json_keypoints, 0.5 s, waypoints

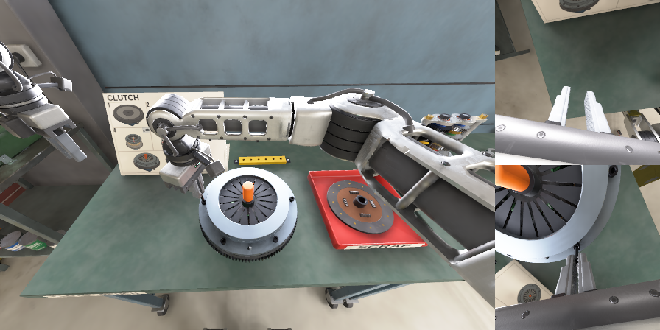R 373 127 146, 0 0 -100, -93 36 0, 5. L 420 418 233, 0 0 -100, -34 -94 1, 24. Base. Head 0 45. Camera 121 0 495, 71 0 -71, 0 -100 0
{"right": {"points": [373.9, 127.4, 266.4, 385.2, 122.8, 146.3, 361.8, 131.8, 146.4]}, "left": {"points": [420.5, 419.0, 352.7, 412.4, 398.0, 232.8, 427.4, 439.0, 232.6]}, "base": [0.0, 0.0, 0.000], "head": [0.001, 0.786]}

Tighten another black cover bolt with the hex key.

{"right": {"points": [373.1, 126.8, 262.6, 382.1, 123.4, 142.6, 363.3, 130.0, 142.6]}, "left": {"points": [420.5, 419.0, 352.7, 412.4, 398.0, 232.8, 427.5, 439.0, 232.5]}, "base": [0.1, 0.3, 0.001]}
